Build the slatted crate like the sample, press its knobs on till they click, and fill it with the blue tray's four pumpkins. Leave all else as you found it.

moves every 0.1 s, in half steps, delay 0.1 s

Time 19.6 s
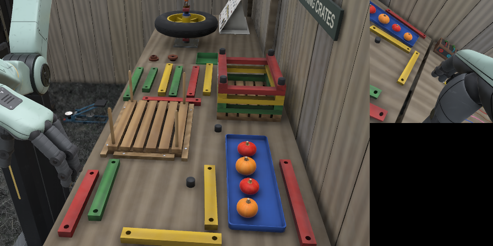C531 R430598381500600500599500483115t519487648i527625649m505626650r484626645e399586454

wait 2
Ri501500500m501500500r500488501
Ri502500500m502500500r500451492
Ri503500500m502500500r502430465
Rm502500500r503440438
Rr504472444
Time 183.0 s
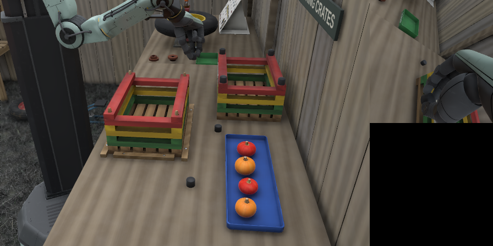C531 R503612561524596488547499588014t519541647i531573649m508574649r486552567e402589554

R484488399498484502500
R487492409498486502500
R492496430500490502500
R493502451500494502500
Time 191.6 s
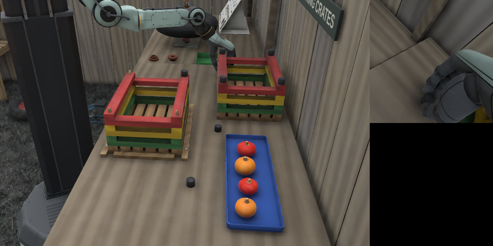C531 R534644615501600500599499512014t519539648i531573650m508572649r487549575e421581578

R424456477500518502500t503520494i498488496m500491497r500501497
R420458467500524502500t503518494i498489496m500492497r500501497
R418460454500528502500t502516495m500493498r500501497
R415462444500532502500t502515496i498490497m500494498r500501497
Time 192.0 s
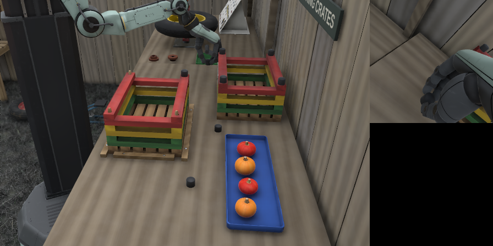C531 R517634609501600501600499496014t519539648i531573650m508572649r487550571e404588573

R416464438500534502500t502514496i498491497r500501497
R421468432497536504500t502513496i498492497m500495497r500501498
R423470429497536504500t502512497m500495498r500501499
R426472425500538502500i499493498m500496498
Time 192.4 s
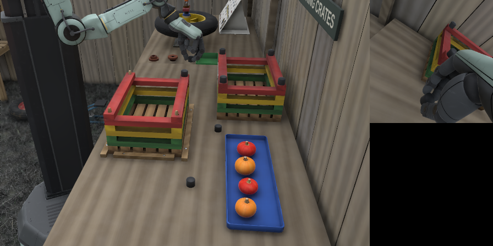C531 R501627597501600501596499473015t519539648i531573650m508572649r486551568e393592569

R426472423500538502500t502513496i499492498
R426472421497538504500
R428474421497538504500t502512496
R430476422498538502500
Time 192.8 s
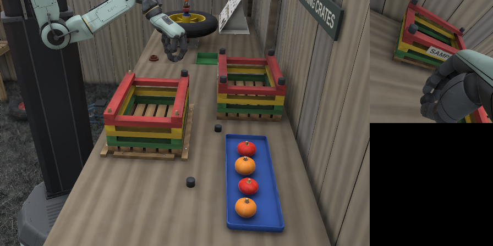C531 R485620580501600501585500447015t519539648i531573650m508572649r486551568e380594564

R431476420498538502500
R429476417498536502500t502513496m499495498
R429478417500534502500t503514496i498491497m499494498
R431480420500532502500t503516496i498490497m500493498
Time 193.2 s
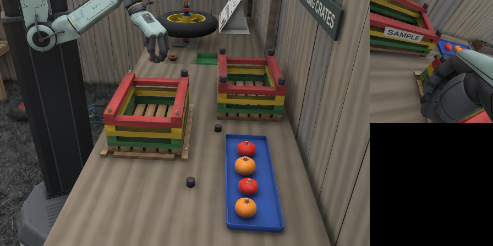C531 R467614561501600501565500424015t519539648i531573650m508572649r486551568e367594560

R432482422498528502500
R440486427498524502500t502515496
R445490434498520502500t502514496i499491497m500495498
R459496450498514502500t502511497i499492498
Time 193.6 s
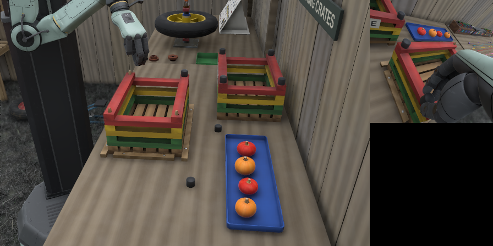C531 R453611544501600501548500412015t520539648i531573650m508572650r486551568e357593560

R472502468498510502500t501509498i499493498m500496499
R486504482t501508498i498494498m500497499
Rt501504499i499496498m500499499
Rt501504499i499496499r500500501
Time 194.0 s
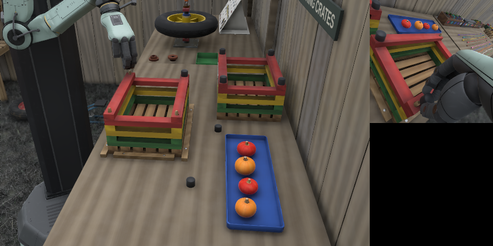C531 R448611538501600500543500410015t520538649i531572650m508572650r486551568e353592561

Rr500499502
Rt501507499
R502504502t501507498i499495498
R505510507r500501499
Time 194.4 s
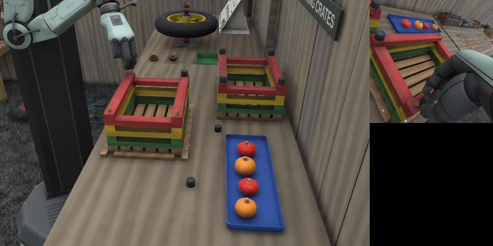C531 R448611538500600500543500410016t520537649i531573650m508572649r487550570e354592560

R507512507t501506498
R507508505
R504506503t502509498i499494498m499497499
R500508502t502511497m499496499r500500499
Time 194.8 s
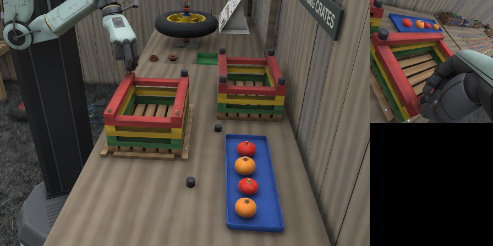C531 R449613539500600500543499410016t520537648i531572650m508572649r486551569e354592560

R500510502i499493498
R500512500
R500512500
R500510500t502510498
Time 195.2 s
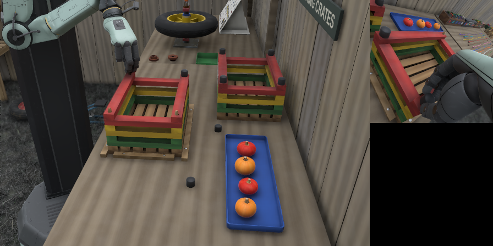C531 R449615539500600500543500410015t520538648i532572650m508572650r487551568e353592560

R500506500
hold
hold
R500504498t501506498i499496499m500498499
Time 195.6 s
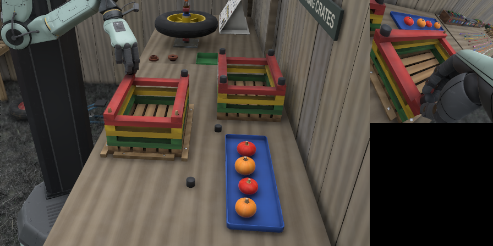C531 R449616540500600500543499410015t520538649i532572650m507571649r487551568e352592560

Rt500501500i500499500m500499500
Rt500499500i500501500m500501500
R500502500
Ri500501500m500502500
R500498500t500499500i500501500m500502500
R500486498t500497500i500504500m500504500
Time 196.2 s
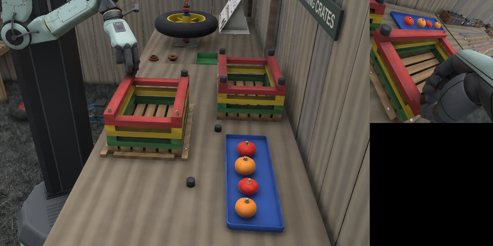C531 R449616539500600500543500410019t520536649i532574650m507573649r487551568e352592560

R503476494t500492499i499509499m500508500r500498504
R508472487t500492500i499509500m500509501r500497507
R511474477t500496500r500498509
R514486474m501504500r500499507
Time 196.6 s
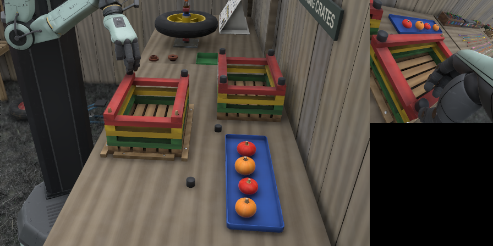C531 R450611537500600500543500410036t520528649i531583650m508582650r487549574e356593561

R514500474r500500505
R508512483
R503516494
R498520500r500500501
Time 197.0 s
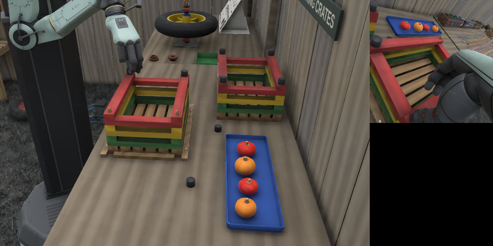C531 R452611533500600500543500410037t520528649i531584650m508584650r487548579e358593562

R498526500t499501500
R500532500
R500536498
R500538498
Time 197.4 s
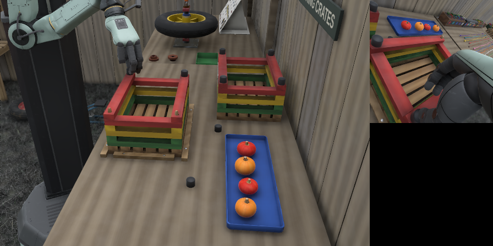C531 R452612533501600502543501410036t519529648i531584650m508584650r487548580e358593562

Rt500499501
Rt500499502
hold
R498532498t500495502i500503500m500503500
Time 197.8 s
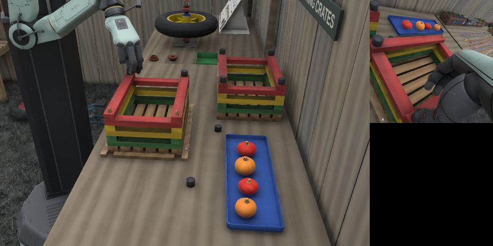C531 R453612533501600503543502410035t519529648i531584650m508584650r487548580e359593562

R498516498t500490502i500507500m500506500
R502498498t500488501m500506500
R518490501494496501500t500487501
R534488503494492499500t500492500
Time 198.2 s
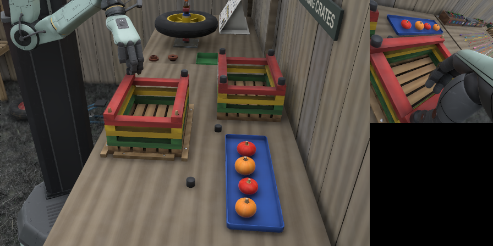C531 R453611533500600502543502410050t519521649i531590650m509590650r487548580e360593562

R548492505496486497500t500501500
R560500504498484498500t500504499
R566506501500482500500
R568512504500482500500
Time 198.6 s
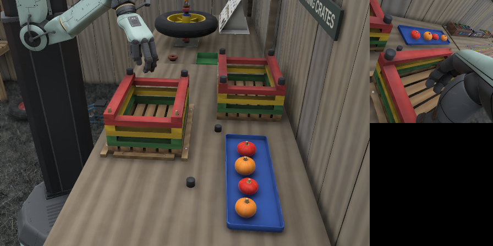C531 R465610534500600500553500415051t519520649i531591650m509590650r487548580e368594562

R564512503500484500500
R554512504500484498500
R540508502500488498500
R526506502500492498500
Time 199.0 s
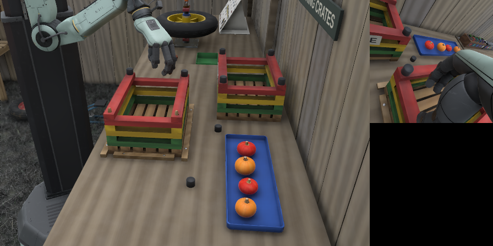C531 R478613534499600500563500422050t520521648i531591650m509590650r487548580e378594561

R512504500
R502502500
hold
hold
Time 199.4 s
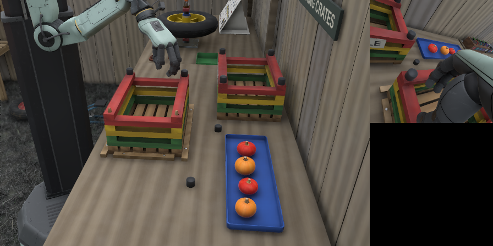C531 R480614534500600500565500424050t520521648i531591650m509590650r487548580e380594561

hold
B507500500
B520500500
R503502496 B533500500
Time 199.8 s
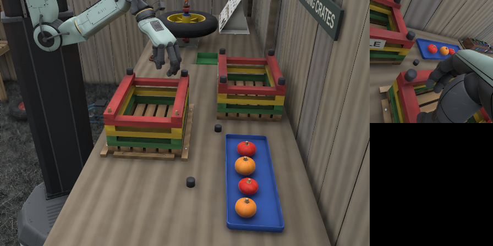C531 R481613532500600499565499424050t520521648i531591650m509590650r487548580e381594557

B543500499
B549500499
B551500499
B548500499
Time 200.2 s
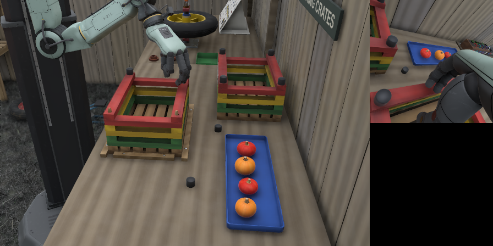C531 R491614512500600500565500424050t520521648i531591650m509590650r487548580e390594539

B541500500
B530500500
B517500500
hold
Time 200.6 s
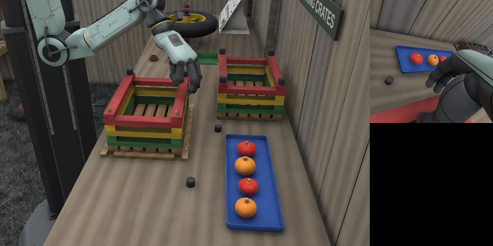C531 R496614499500600500565500424050t520521648i531591650m509590650r487548580e395594527

hold
hold
hold
hold
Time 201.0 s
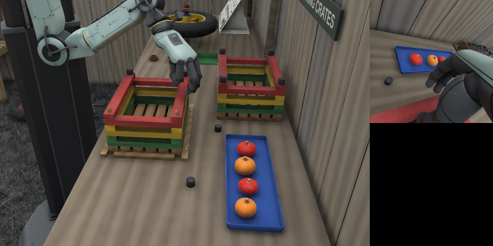C531 R496613500500600500565500424050t520521648i531591650m509590650r487548580e396594526

R519498497500496500500
R536494503500492500500
R550502505500490500500
R556518504500488500500
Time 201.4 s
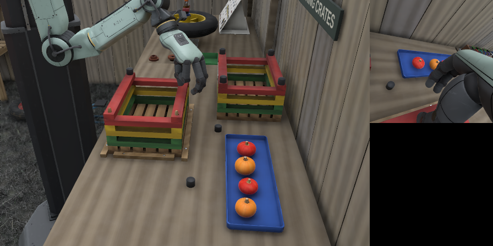C531 R503614500500600500568500427050t520521648i531591650m509590650r487548580e402593526

R558540502500486500500
R556558502500484500500
R550572503500484498500
R546578506500486498500
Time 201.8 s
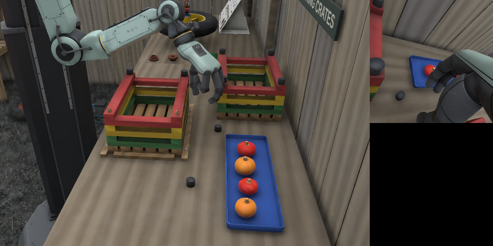C531 R515625501499600500577501436050t520521648i531591650m509590650r487548580e408592525

R540578506500486498500
R534572503500488498500
R524554501500492498500
R514536502500494498500
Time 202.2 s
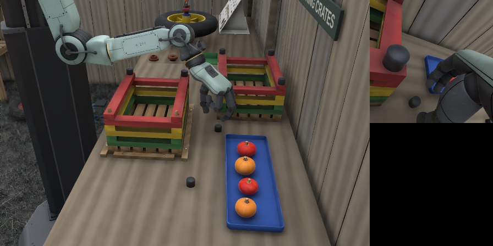C531 R523640502499600500582501443050t520521648i531591650m509590650r487548580e411592524

R504518501
R500506500
hold
hold
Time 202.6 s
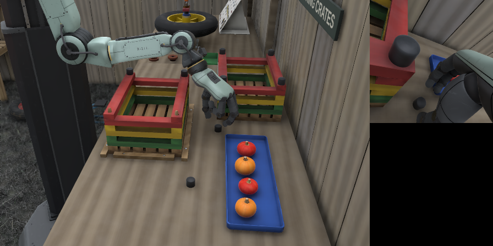C531 R524643502499600500583500444050t520521648i531591650m509590650r487548580e411592524

R502518502500500498500t500503500i500496500m500497500
R501536504t500506500i500493500m500493500
R500538502t500509500i500490500m500490500
R500530500t500511500i500489500m500489500
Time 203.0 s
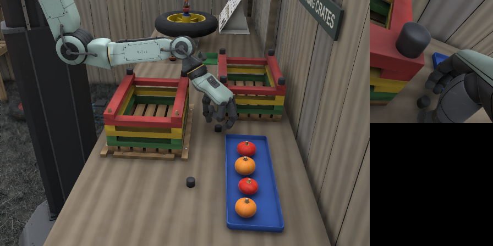C531 R524649502500600500583500444039t520526649i531584650m509584650r487548580e411592524

R500518500t500510500i500489500m500489500
R500504500t500510500i500494500m500495500
Rt500503500i500495500m500495500
Rt500503500
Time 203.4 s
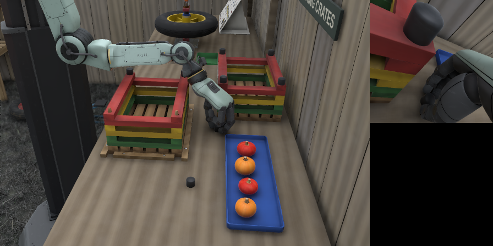C531 R524651502500600500583500444019t520537649i531574650m509575650r487548580e411592524

Rt500504499i499495499m499497499r500500499
R500498498t502517495i498491497m499493497r500500497
R493482493t503525491i498488495m499489495r500500496
R486462488t502520493i498490496m500492496
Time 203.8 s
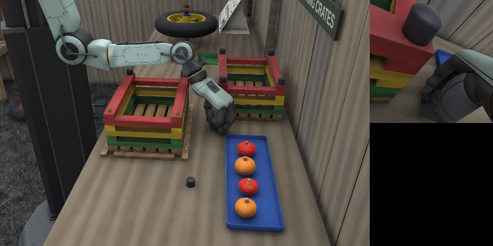C531 R524649501500600500583500444015t520539648i531572650m508572649r487549577e410592524

R479448477t502519494i498489497m500491497r500500497
R472440466t501517495r500500497
R464432455i499489497r500500497
R461428448t501515496i499491497m499493497r500501497
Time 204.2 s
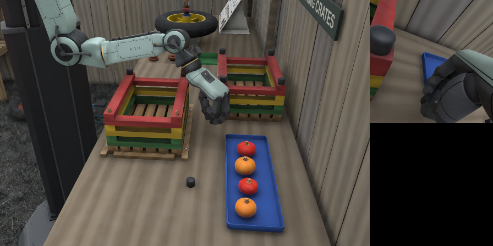C531 R519638496501600500583500444014t520538648i531572650m508572650r487549574e407592524

R457426444t501513496i499493497m500494497r500501497
R454428441t501510497i498494498m500496498r500501497
R450432440t501509498i499495499r500501497
R448436440t501509498i499496499m500497499r500501497
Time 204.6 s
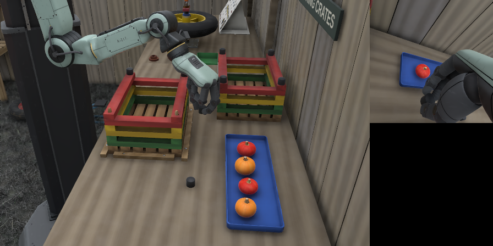C531 R507620482501600500583499444015t519538648i531572650m508572649r487550570e403593522

R449448444i499495498r500501498
R451458449r500501499
R452472455t501508498
R455484461t501509498i499496499
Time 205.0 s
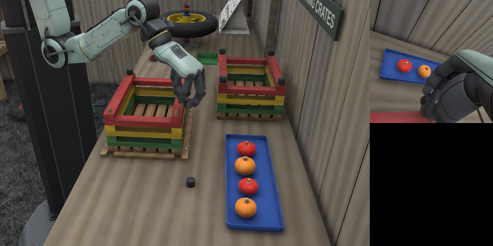C531 R496611471501600500583500444016t519537649i531572650m508572650r487551568e401593520

R465496473
R476504484i499495499
R489504492
Rt501508498
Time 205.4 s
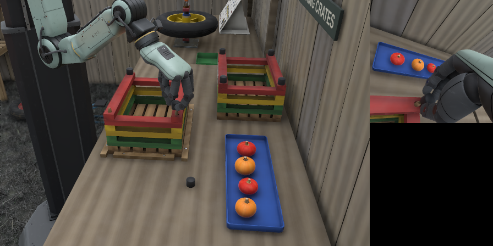C531 R490611467501600500583500444016t519537649i531572650m508572650r487551568e398593521

Ri499496499
Rt501507498
R500502502t501506498m500497499
R501506506
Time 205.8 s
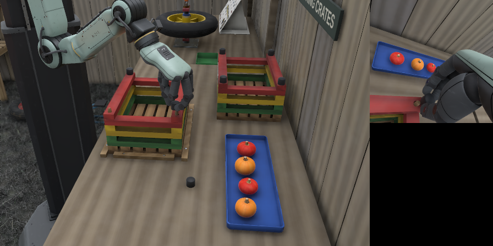C531 R490611467500600500583500444016t520537649i531572650m508572650r487551568e398593521

R503510510t501507498r500500501
R505510511t501509498
R503508506t501511497i499494498m499496498
R501508504r500500499
